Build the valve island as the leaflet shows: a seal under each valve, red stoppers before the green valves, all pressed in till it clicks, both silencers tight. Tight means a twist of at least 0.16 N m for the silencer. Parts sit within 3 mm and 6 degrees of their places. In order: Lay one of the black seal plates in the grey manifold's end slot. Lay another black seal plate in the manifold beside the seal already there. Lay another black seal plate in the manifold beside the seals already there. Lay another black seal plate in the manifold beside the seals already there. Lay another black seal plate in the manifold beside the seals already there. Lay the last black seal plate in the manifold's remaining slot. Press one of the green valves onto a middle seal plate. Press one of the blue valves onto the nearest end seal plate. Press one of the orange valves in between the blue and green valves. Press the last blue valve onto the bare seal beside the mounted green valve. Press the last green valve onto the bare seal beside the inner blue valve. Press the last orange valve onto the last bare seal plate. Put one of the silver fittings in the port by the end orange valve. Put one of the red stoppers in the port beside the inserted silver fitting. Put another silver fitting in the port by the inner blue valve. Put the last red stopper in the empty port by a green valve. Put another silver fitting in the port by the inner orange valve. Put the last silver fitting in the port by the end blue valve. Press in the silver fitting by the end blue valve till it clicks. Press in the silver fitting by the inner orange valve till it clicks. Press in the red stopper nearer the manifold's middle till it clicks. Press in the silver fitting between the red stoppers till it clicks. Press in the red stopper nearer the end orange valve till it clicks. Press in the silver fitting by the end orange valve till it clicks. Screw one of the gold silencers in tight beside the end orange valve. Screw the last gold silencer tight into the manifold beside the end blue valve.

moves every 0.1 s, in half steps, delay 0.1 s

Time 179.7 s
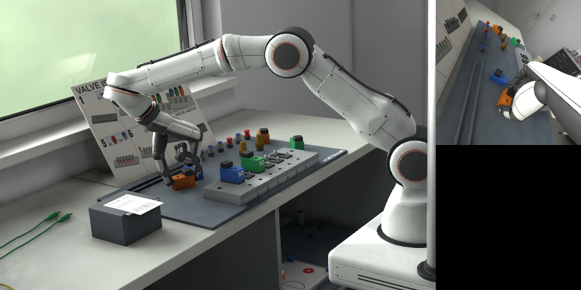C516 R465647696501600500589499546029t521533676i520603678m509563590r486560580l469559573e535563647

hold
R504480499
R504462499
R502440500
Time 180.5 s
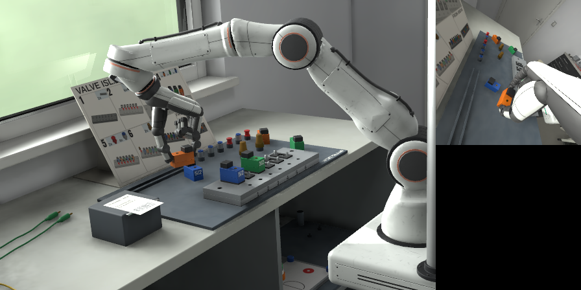C516 R467629695501600500584499554030t521533676i520603677m509564589r485560580l469559572e539558646

R547466491502436500500
R551486489502430500500
R551494491502428500500
R555498490502424500500
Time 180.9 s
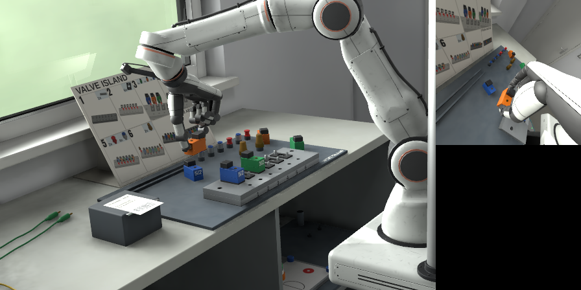C516 R476623694501600501550499587030t521533676i520603677m509564589r485560580l469559572e560542638

R557498488502422500500
R559496487500422502500
R557496490500424502500t502539488r500501499
R555498490500426502500
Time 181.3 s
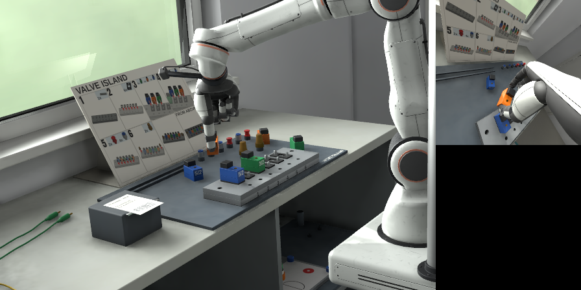C516 R488623691501600501493499600030t521533676i520603677m509564589r485560580l469559572e588534631

R555500490500426502500
R549502491500434502500
R544504494500442502500
R536514496500452502500
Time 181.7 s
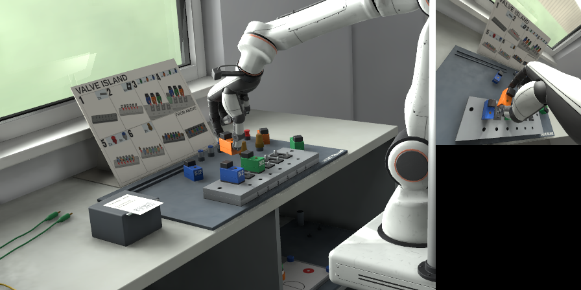C516 R498624689500600501444499583029t520533676i520603677m509564589r486561579l469559572e611534623

R532528496500458502500
R524538498500468502500
R514544501498482502500
R508538501498492500500
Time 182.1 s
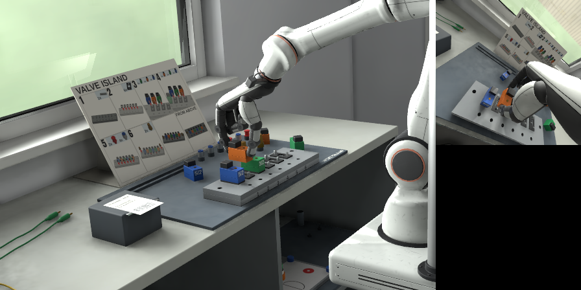C516 R504631688499600502423498563029t520533676i520603677m509564589r486561579l469559572e616536617

R504520499
hold
hold
hold
hold
